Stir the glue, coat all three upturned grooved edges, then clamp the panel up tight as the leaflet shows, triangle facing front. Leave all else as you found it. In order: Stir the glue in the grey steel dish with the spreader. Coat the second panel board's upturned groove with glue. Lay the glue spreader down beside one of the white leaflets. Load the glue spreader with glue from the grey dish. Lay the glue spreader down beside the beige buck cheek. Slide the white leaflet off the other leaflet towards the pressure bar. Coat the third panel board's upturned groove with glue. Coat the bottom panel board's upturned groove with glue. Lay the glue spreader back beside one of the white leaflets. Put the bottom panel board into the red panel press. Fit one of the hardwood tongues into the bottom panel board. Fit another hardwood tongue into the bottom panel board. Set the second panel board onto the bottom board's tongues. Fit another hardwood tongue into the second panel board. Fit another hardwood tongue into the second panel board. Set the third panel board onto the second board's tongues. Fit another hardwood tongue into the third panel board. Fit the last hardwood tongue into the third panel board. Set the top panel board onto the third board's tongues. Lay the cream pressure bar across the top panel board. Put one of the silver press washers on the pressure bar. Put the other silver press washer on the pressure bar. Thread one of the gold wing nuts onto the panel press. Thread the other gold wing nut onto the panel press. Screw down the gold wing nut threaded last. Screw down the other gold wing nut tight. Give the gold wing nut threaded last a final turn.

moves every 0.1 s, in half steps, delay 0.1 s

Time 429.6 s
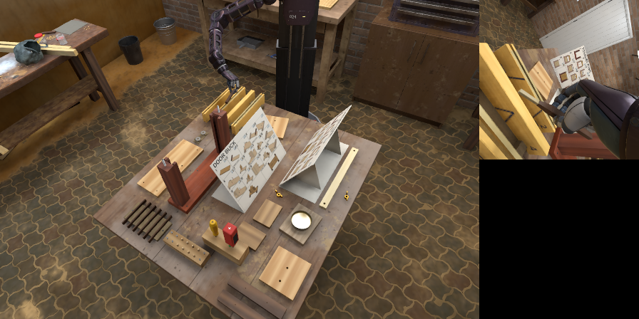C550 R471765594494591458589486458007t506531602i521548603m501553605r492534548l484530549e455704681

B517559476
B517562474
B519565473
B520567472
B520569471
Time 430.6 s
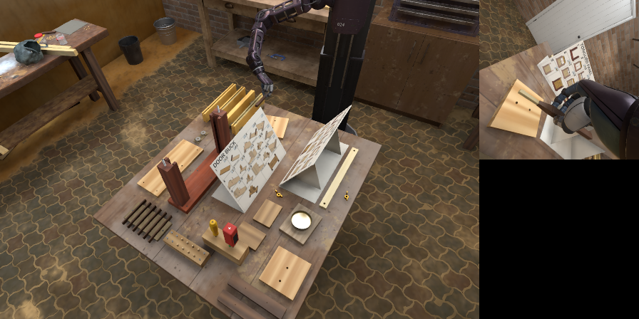C550 R520765579485591460578486439007t506531602i521548603m501553605r492534548l484530549e525704668

B520570471
B520569471
B519567473
B518564474
B517561475
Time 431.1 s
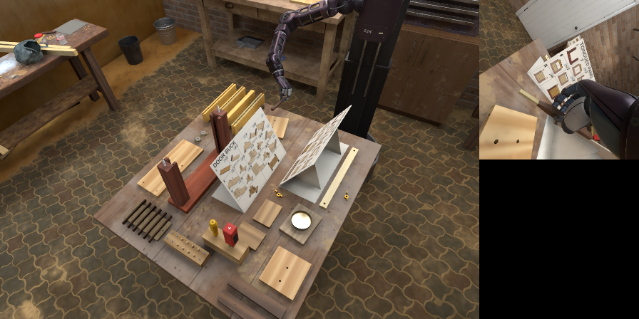C550 R540765570482591462572486432007t506531602i521548603m501553605r492534548l484530549e551704658

B517557476
B516554478
B514550480
B513546481
B511540483
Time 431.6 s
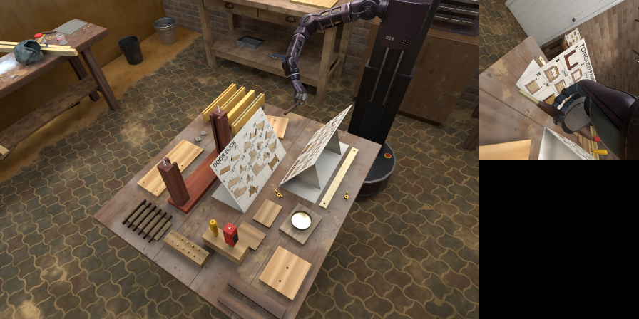C550 R558765559478591464566486426007t506531602i521548603m501553605r492534548l484530549e580704645

B510535485
B508529488
B507524490
B505519493
B503512495
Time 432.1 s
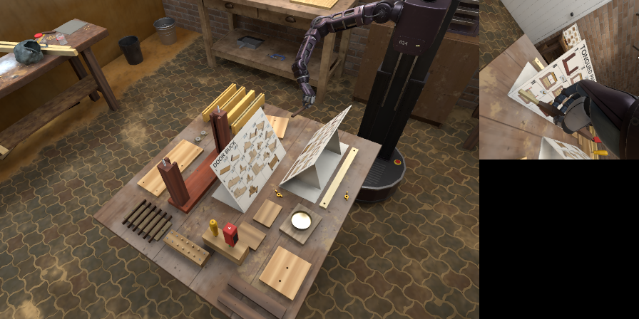C550 R566765553477591465563486423007t506531602i521548603m501553605r492534548l484530549e592704638

B501506498
hold
hold
hold
hold
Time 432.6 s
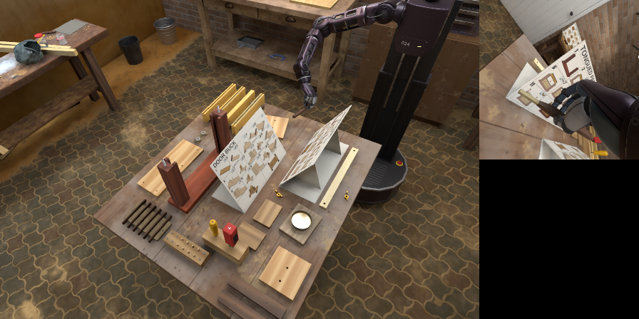C550 R567765553477591465562486423007t506531602i521548603m501553605r492534548l484530549e593704637

hold
R502504499
R502518499e500520500
R502536499e500538500
R502550499e500550500
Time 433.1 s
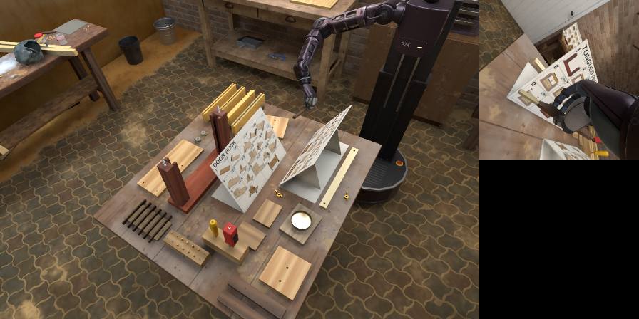C550 R568769553477591465562486423007t506531602i521548603m501553605r492534548l484530549e593708637

R502554499e501552497
R502552499e501552497
R502546499e502548499
R502536499e501542502
R504522499e497528503
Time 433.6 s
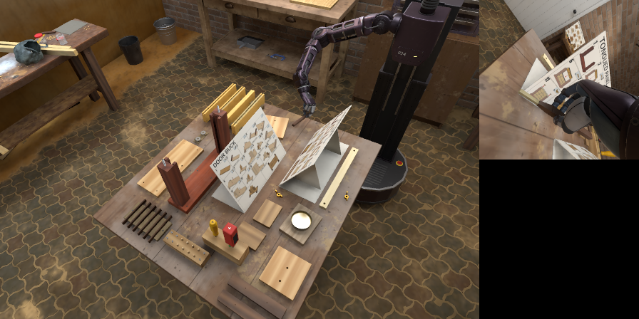C550 R567781553477591465562486423007t506531602i521548603m501553605r492534548l484530549e593718637

hold
R502500499
hold
hold
hold
R500512496513500490500
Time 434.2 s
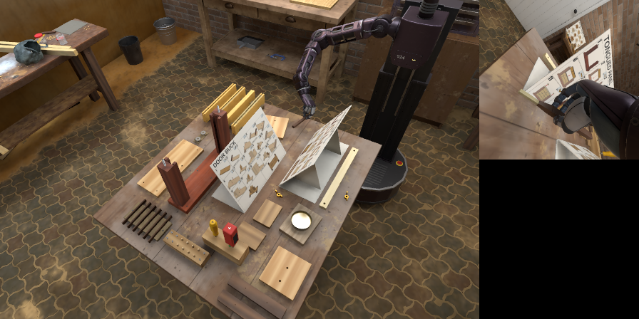C550 R567782553477591465562486423007t506531602i521548603m501553605r492534548l484530549e593722637

R501524493527500483500
R502530488534500478500
R503532490536500477500
R501534491536500477500
R501538493532500478500
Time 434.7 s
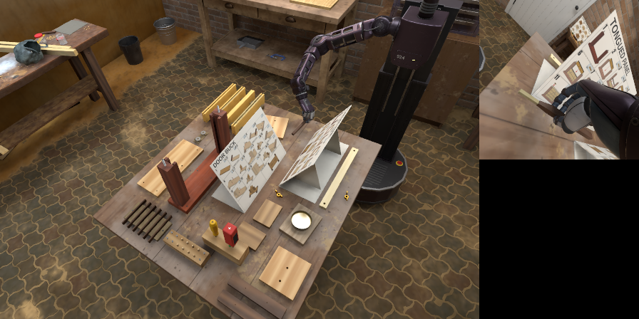C550 R568788552490598484561494421007t506531602i521548603m501553605r492534548l484530549e591725627

R502548495523500487500
R503554497
R502546499
R503536501500500500500
R503528501
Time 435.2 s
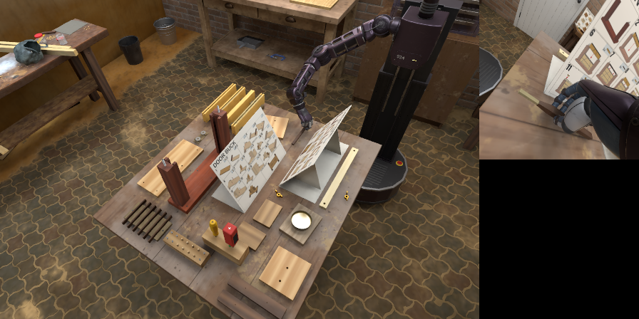C550 R568800551500600500561500421007t506531602i521548603m501553605r492534548l484530549e592732614

R503528501
R502524499
R502518499
R502510499
hold
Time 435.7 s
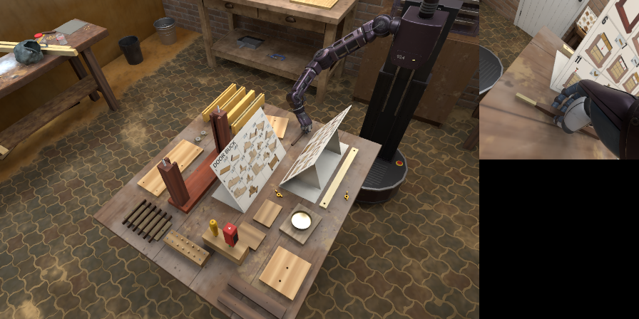C550 R568807551501600500561500421007t506531602i521549604m501553605r492534548l484530549e594735610

hold
Rt506524489i497489495m502487494
Rt502508497i499496498m501495498
Rt500499500i500501500m500501500
Rt500497500i501503500m500503500
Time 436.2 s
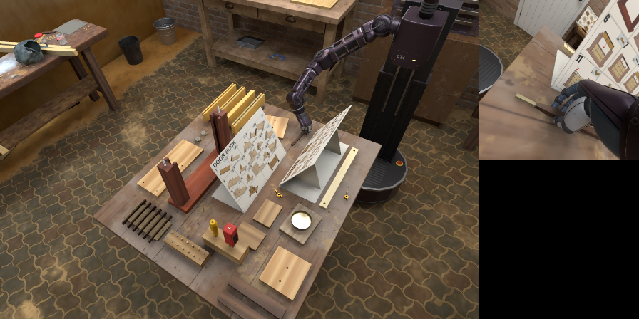C550 R568807551500600500561500421008t506530602i520549604m500553605r492534548l484530549e594735610

Rt500497500i501504500m499504500
hold
Rt501497500i500501500m500501500r500500501
Rt503496501i499501501m503499500r500500503l499501500
Rt505496501i499502501m504499500l499502501
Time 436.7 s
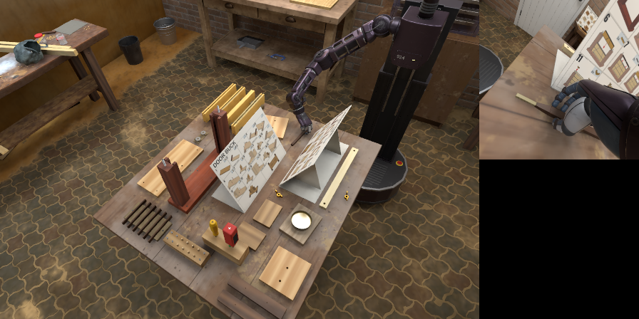C550 R568807551501600500561500421018t507525603i521553604m500557605r492534549l483530549e594735610

Rt505497501i499503501
Rt504498502m503500501r500500503
Rt502499501
Rr500501503
R502500499500498500500t501498500i500503501m501502500r500500502l500501500
R501500497500488500500m501503500
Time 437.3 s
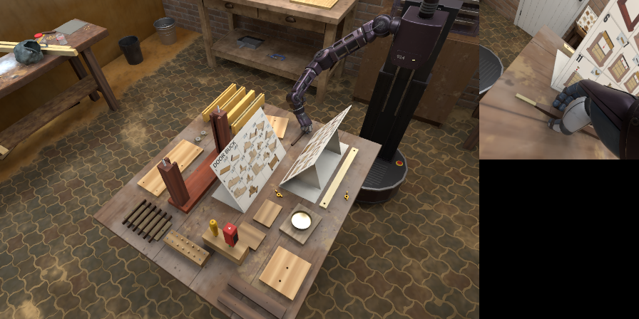C550 R568807551501600500561500421022t512522604i520556605m505556605r492534554l482532550e594735610

R500500496501478502500
R500500494501470502500m500503500
R499500496501472502500m500501500
R499500496500480500500
Rm500499500
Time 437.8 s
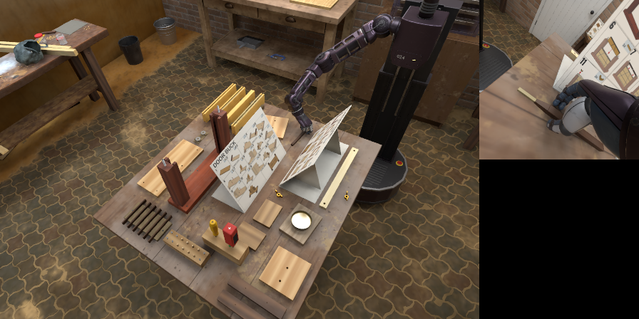C550 R567807551500600500575500434027t513520604i520559606m506560605r492534555l482533550e594735601

Ri499500499
R503500501
hold
Rt500505500i500491500m500495500
hold
Ri500494500m500495500
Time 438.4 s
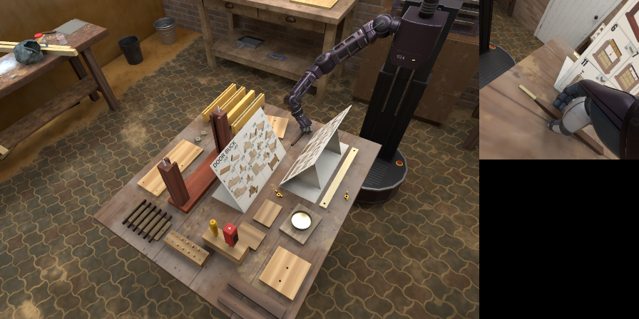C550 R567807550500600500576500436019t513523605i520552605m506555605r492534555l482533550e594735600

Rt500504500i500497500m500495500
Rt500504500m500495500
Rt500505500
Rt501508498i500497499m500497499
Rt502524491i498489496m499490495r500500499l500500499
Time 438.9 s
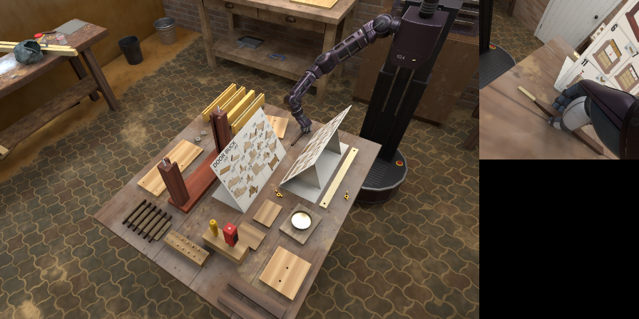C550 R567807551500600500576500435012t513525605i520550605m506550605r492534555l482533550e594735600

Rt505535481i497483492m499484490r500500497l500500498
Rt504530485i497484493m499485492l501500498
Rt504528486l501500498
Rr500500498l501500498
Rt502525488i498485494m497487494r500500498
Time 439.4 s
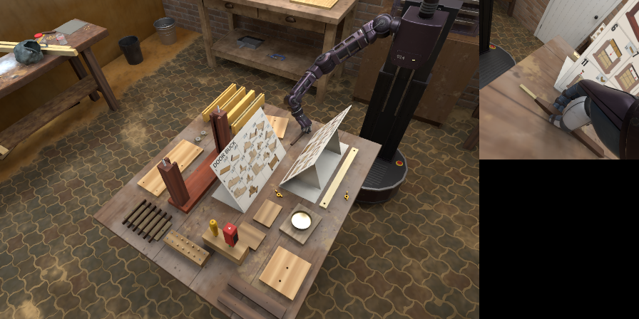C550 R567807550500600500576500436008t514528604i519549605m508549604r492534552l483533547e594735600

Rt501522491i499488496m496490496r500500498l500500498
Rt501519492i499490496m497491496r499500498l500500498
Rt501517494i499491497m499492496r499500498
R503498501t501514495i498492497m500493497r500501498l500501498
Rt501513496
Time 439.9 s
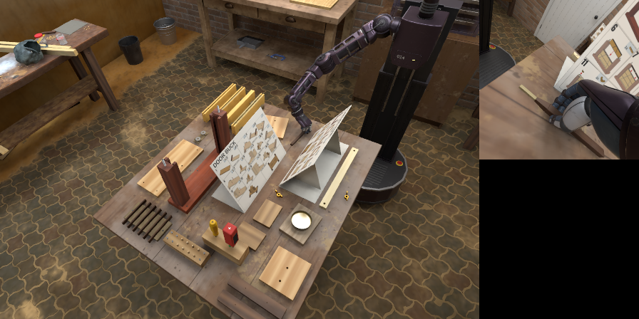C550 R567807550500600500576500436009t513528604i520549605m505549605r492534549l482533545e594735600

Rm500494497r500501499
Rt501515495m499493497l500501499
Rt501517494i499491497r499501499
Rt501518494m499492497l502498504
hold
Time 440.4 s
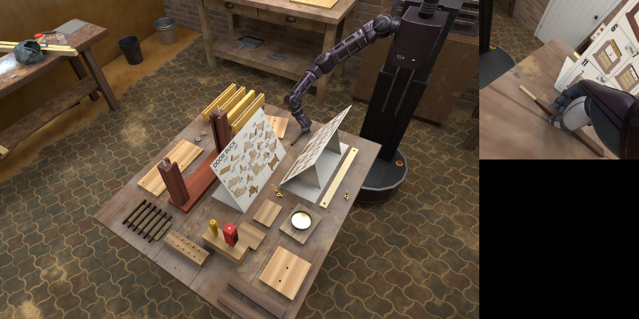C550 R567807551500600500576500435009t512527604i520549605m505549605r491535547l482534543e594735600

Ri498491496m500492496
Rt502518494l502497504
hold
Ri499491497
hold
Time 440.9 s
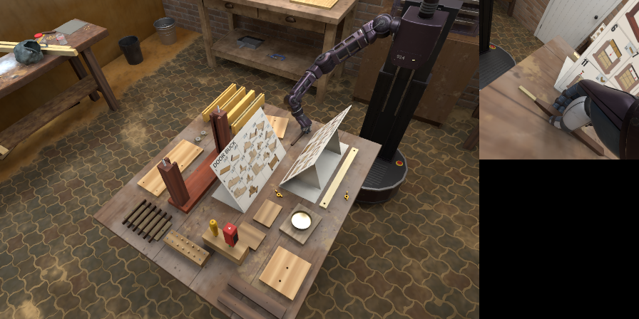C550 R567807551500600500576500436009t512527604i519549605m505549605r491535547l484530549e594735600

hold
hold
hold
R502476499
R501452497498500501500
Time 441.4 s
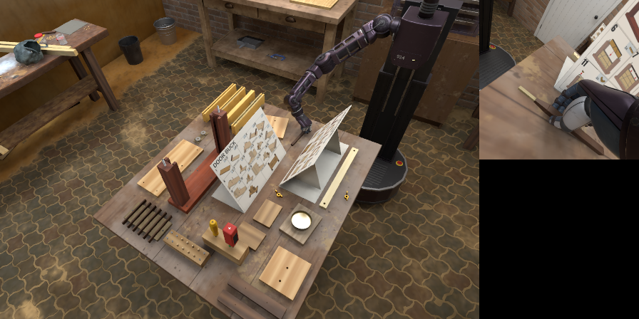C550 R567806550500600500576500436009t512527604i520549605m505549605r491535547l484529549e593734601

R500436489491500504500e482470546
R500434478481502506500e484472547
R498434464470502510500
R497438456464502512500
R498438451462502513500
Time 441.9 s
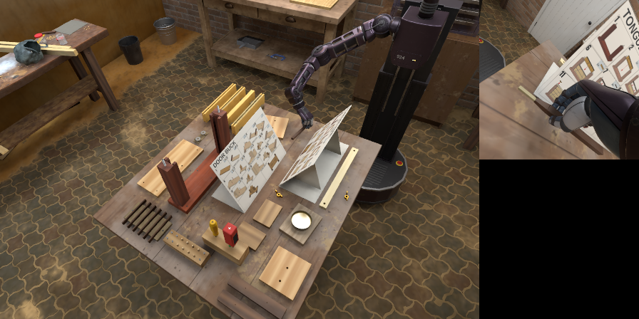C550 R566792545494599485576495435009t512527604i520549605m505549605r491535547l484529549e590729610

R496438452462502513500
R496436452460502514500
R496436452460502514500
R496434452460504514500
R494430453460506514500
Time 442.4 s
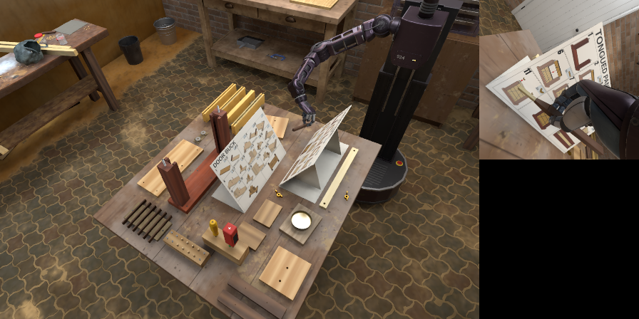C550 R564774530482586452576481438009t512527604i520549605m505549605r491535547l484529549e590728617

R490422454462508513500
R489416457463512510500
R484406461465518510500
R482400466468524511500
R476398473474530510500
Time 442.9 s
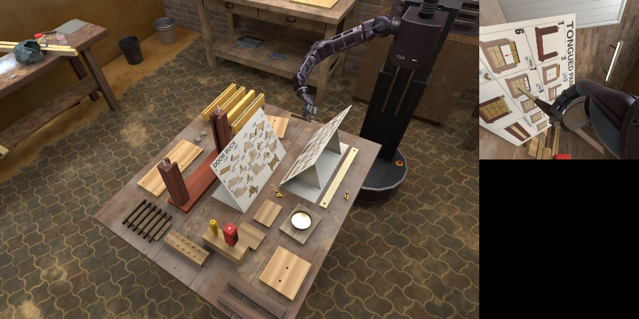C550 R560752519467565432570469436009t512527604i520549605m505549605r491535547l484529549e590727620

R474400478480534508500
R470408484486536508500e486460512
R468414489490538508500e482448509
R468426496498538505500e483444507
R472436500502536506500
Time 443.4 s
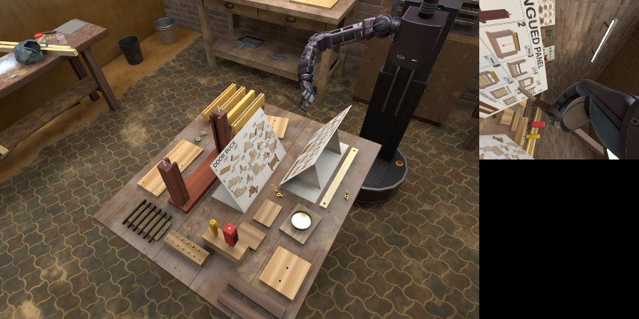C550 R552731516444555438552466422009t512527604i520549605m505549605r491535547l484529549e587718622

R474446506509538505500
R475454512512538504500
R475460519517538504500
R478466522521536504500
R484470526523536504500
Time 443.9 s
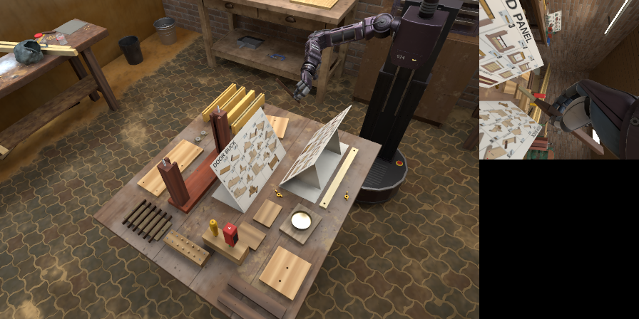C550 R544718520425558467524478405009t512527604i520548605m505549605r491535547l484529549e585713618

R489472526524534501500
R494472528526532500500
R496474527526530500500
R499484518518520501500
R501494508509510501500
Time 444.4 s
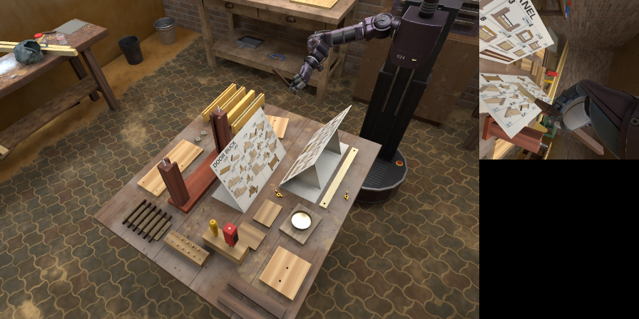C550 R541713527420561499499497400009t512527604i520548605m505549605r491535547l484529549e583711611

hold
R504498500
hold
R504498499
R506500493501496502500e499494507
R512502487499490503500e499492507
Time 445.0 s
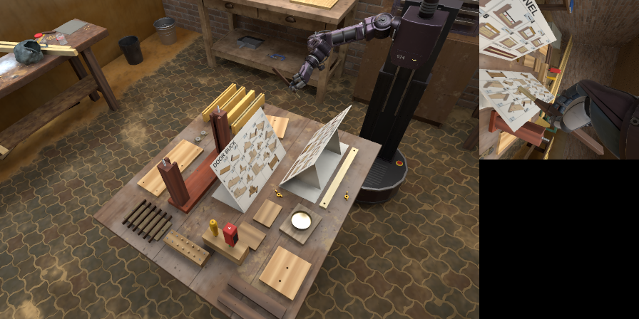C550 R541713528421561501498498400009t512527604i520548605m505549605r491535547l484529549e583711611

R517506478497480503500e499492513
R524510469495472504500e499492513
R532512461493466505500e499488518
R539514456490460506500e498484516
R542514453488454507500e499482518
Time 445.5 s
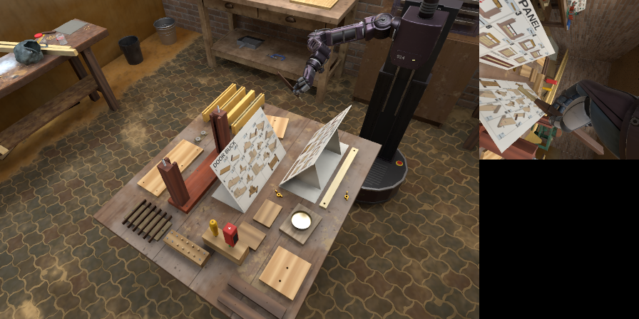C550 R546715520420558481519495402009t512527604i520548605m505549605r491535547l484529549e583707614

R544514454485450506500e498478516
R543510457483450507500e497472514
R534502462481456506500e496468506
R520494470480464504500e496458506
R501486482479476502500e496460501
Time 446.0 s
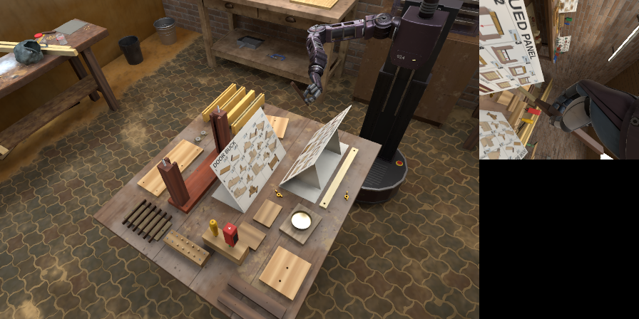C550 R555717509431549448553486416009t512527604i520548605m505549605r491535547l484529549e582703616

R483480494480488504500
R469478504482500503500
R454474514484510502500
R429470528482520503500
R418470537483528505500
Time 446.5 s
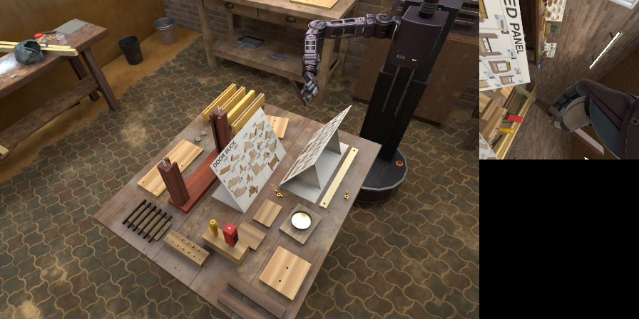C550 R550713507434538435560475424009t512527604i520548605m505549605r491535547l484529549e582697617

R422476542485530506500
R434480544489530504500
R436488549491534504500
R435488554491538504500e496434512
R431492560493542505500
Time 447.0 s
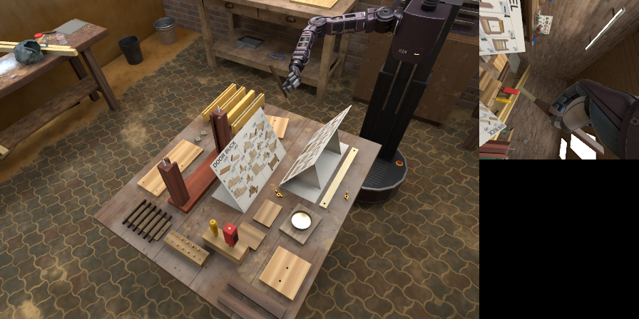C550 R530706518420528447543465417009t512527604i520548605m505549605r491535547l484529549e582689620

R437498558495536504500
R460492540497522503500
R482496520498510501500
R497496508498504501500
hold
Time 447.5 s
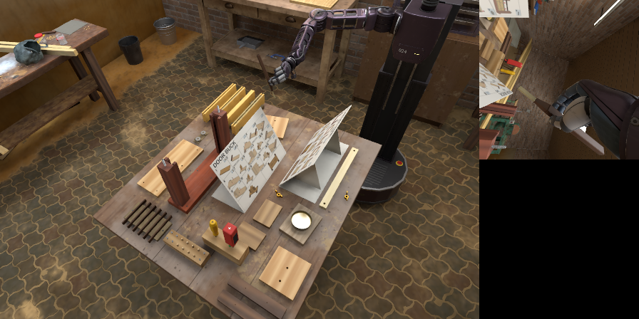C550 R517705529410525465525463410009t512527604i520548605m505549605r491535547l484529549e582687622

hold
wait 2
R506496498
R507496497
hold
hold
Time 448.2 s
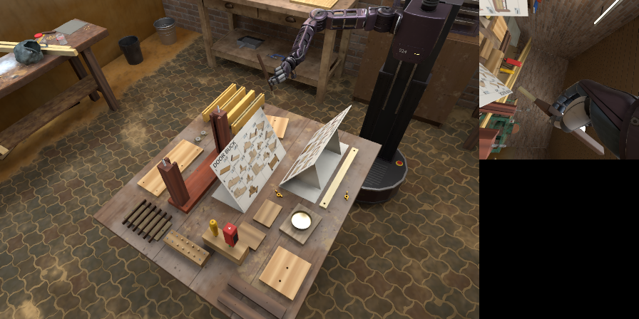C550 R518705529410524465525463410009t512527604i520548605m505549605r491535547l484529549e582687622

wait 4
B500502499
B502509496
B504520492
B506531488
B507540484
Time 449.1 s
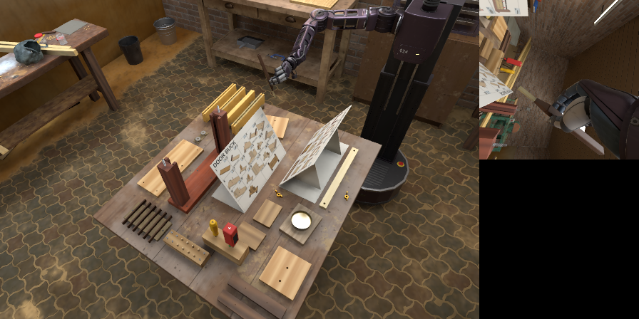C550 R520705528409524466523463410009t512527604i520548605m505549605r491535547l484529549e588686619

B509549481
B511555478
B512561476
B513565474
B514566474
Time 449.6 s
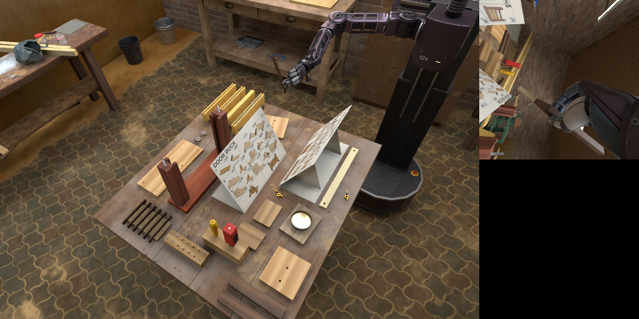C550 R534705522407524473517463409009t512527604i520548605m505549605r491535547l484529549e606686610

B514567473
B513566474
B512563475
B512558477
B511552479
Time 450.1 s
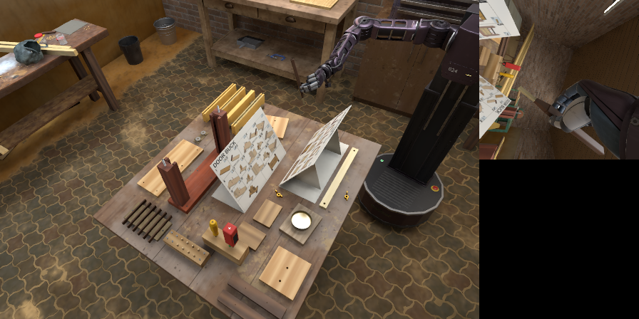C550 R552705512405524482508463407009t512527604i520548605m505549605r491535547l484529549e632687593

B509545482
B507536485
B505526490
B503516494
B502506497
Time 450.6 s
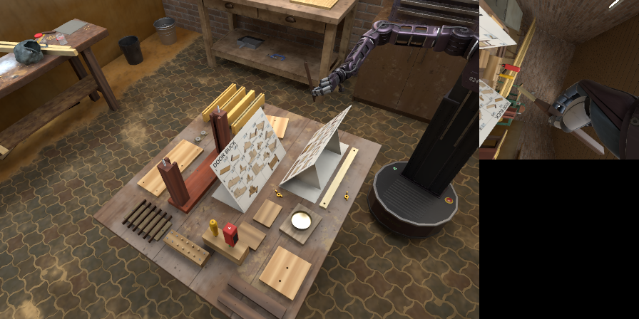C550 R563705505404524488502463407009t512527604i520548605m505549605r491535547l484529549e648687580

B505504497
B513507494
B522513491
B531519487
B538524484
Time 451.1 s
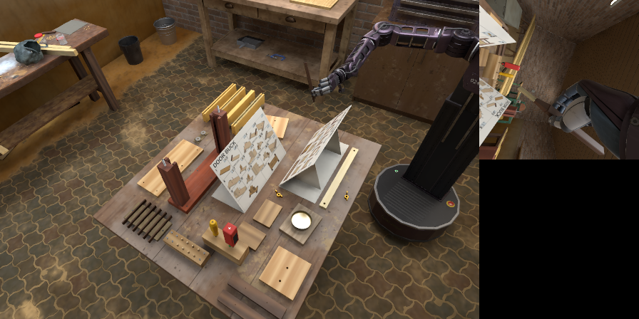C550 R561705504403524490501462407009t512527604i520548605m505549605r491535547l484529549e647687576

B545527480
B550530478
B555532476
B558534475
B560535474
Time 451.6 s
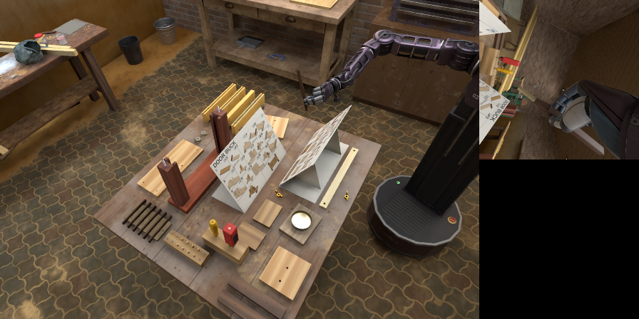C550 R551705491403524497494463407009t512527604i520548605m505549605r491535547l484529549e642687557

B560536474
B560536474
B557534476
B555532476
B549529478
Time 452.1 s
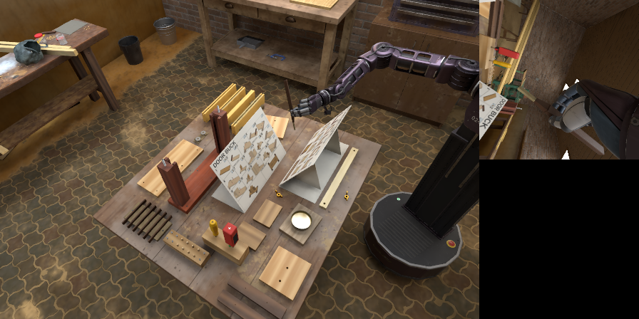C550 R536705475403524506485463408009t512527604i520548605m505549605r491535547l484529549e634687534

B543526481
B537522484
B529518487
B521513491
B513508495
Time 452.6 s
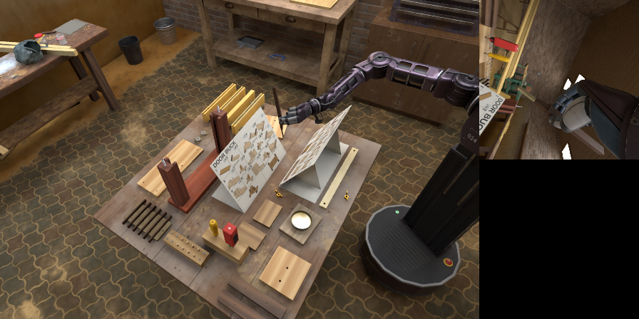C550 R524705466404524513479463410009t512527604i520548605m505549605r491535547l484529549e626687518

hold
hold
hold
hold
hold
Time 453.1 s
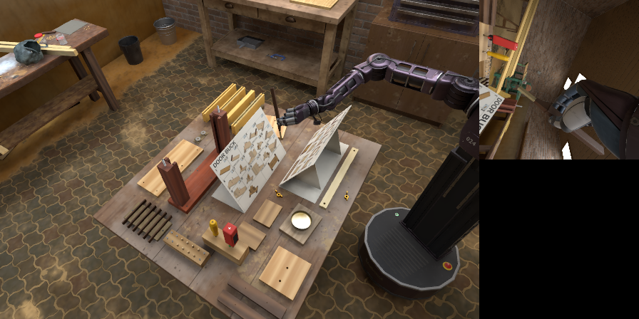C550 R523705466404524513478463410009t512527604i520548605m505549605r491535547l484529549e625687516

hold
hold
hold
R519518462508502493500
R533540426515504483500
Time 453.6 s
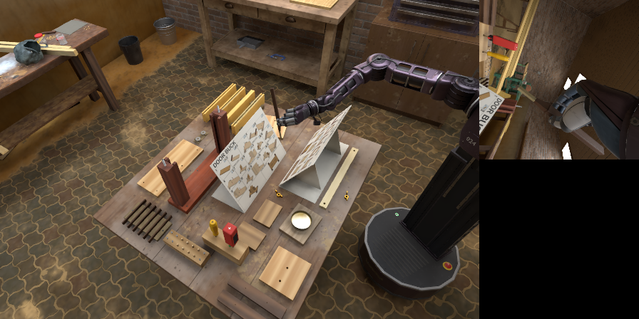C550 R523705465404524513478463410009t512527604i520548605m505549605r491535547l484529549e625687515

R540556406518504480500
R539560409518504480500
R536564412517504483500
R533568416516504485500e464494437
R527574418511502489500e464506431
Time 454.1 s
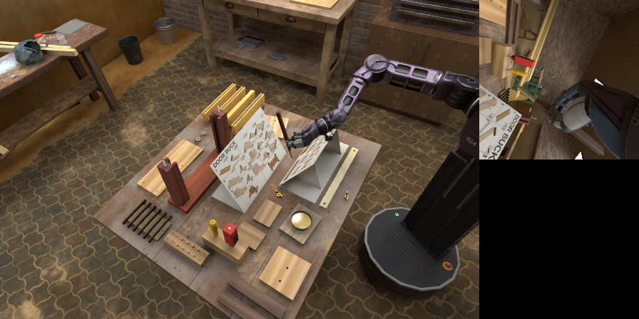C550 R531719445409536520471479407009t512527604i520548605m505549605r491535547l484529549e618682506

R524576419510502492500
R521580423507502495500
R518586428506502498500
R514590434506502498500
R511592437e486554422
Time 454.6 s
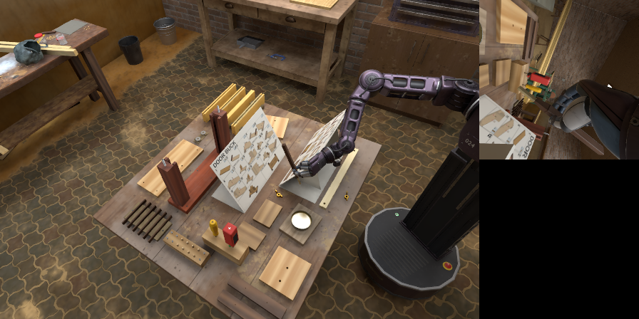C550 R536739426412539525468488406009t512527604i520548605m505549605r491535547l484529549e610688488

R507594441506500498500e491558419
R505598444506500498500e498562419
R503600449509500494500e507568420
R501594454510500492500e513564424
R501560471e511542448
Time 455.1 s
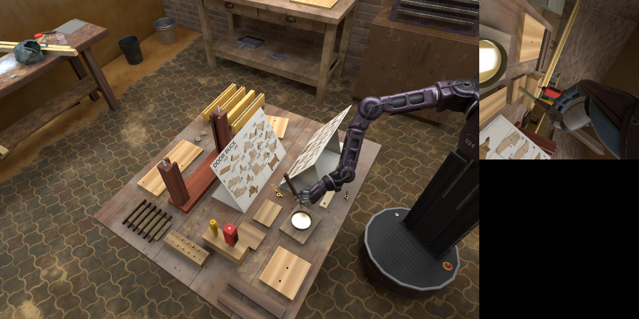C550 R537766411413541529467495406009t512527604i520548605m505549605r491535547l484529549e610707464

R504524488
hold
hold
hold
hold
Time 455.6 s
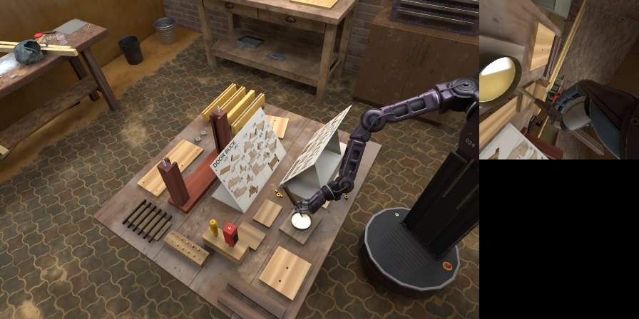C550 R538772408414542529467498406009t512527604i520548605m505549605r491535547l484529549e610709461

hold
R500498500
hold
hold
hold
